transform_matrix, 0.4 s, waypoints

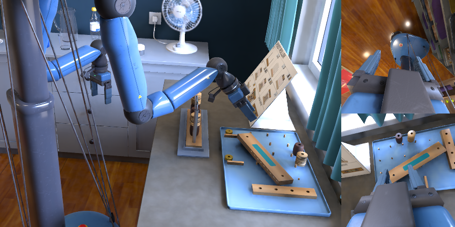R 566 -355 158, 49 -42 -76, -65 -76 0, 54. L 256 233 64, 0 0 -100, 10 -100 0, 94. Base. Camera -476 -1188 832, 55 69 -47, 80 -60 4
right matrix: 0.580 -0.649 0.492 0.566 -0.495 -0.761 -0.419 -0.355 0.646 0.000 -0.763 0.158; gripper: 0.054
left matrix: 0.995 0.100 0.002 0.256 0.100 -0.995 -0.005 0.233 0.002 0.005 -1.000 0.064; gripper: 0.094
base: 0.000 0.000 0.000

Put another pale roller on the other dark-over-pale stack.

right matrix: 0.579 -0.649 0.493 0.627 -0.494 -0.761 -0.421 -0.483 0.648 0.000 -0.761 0.108
left matrix: 0.995 0.100 0.002 0.256 0.100 -0.995 -0.004 0.233 0.001 0.004 -1.000 0.064
